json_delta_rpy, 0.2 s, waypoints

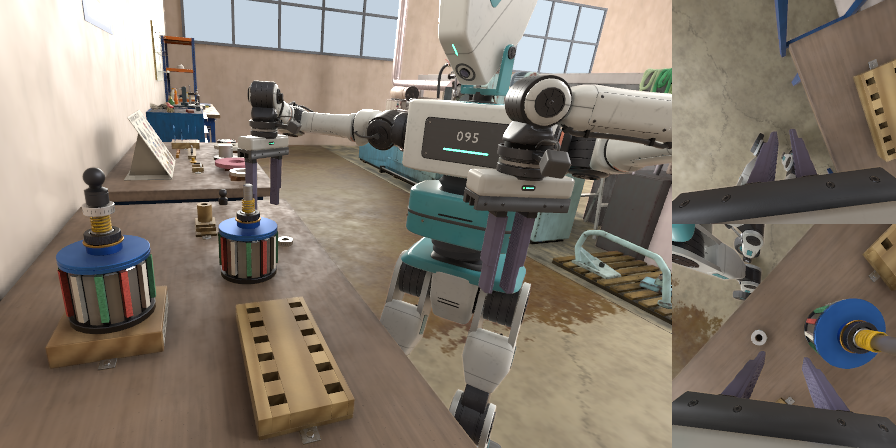R 334 -430 130, 1 0 -100, 100 -5 1, 68. L 476 154 158, 0 0 -100, 59 -80 0, 22. Base. Camera 1049 208 419, -81 -48 -33, -53 85 6

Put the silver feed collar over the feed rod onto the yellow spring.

{"right": {"position": {"x": -62.2, "y": 14.4, "z": -67.9}, "rotation": {"roll": -0.2, "pitch": 1.1, "yaw": -0.1}}, "left": {"position": {"x": 0.1, "y": 0.1, "z": -0.2}, "rotation": {"roll": -0.2, "pitch": -0.1, "yaw": 0.4}}, "base": {"forward": -0.2, "left": 0.0, "turn_left": 0.0}}
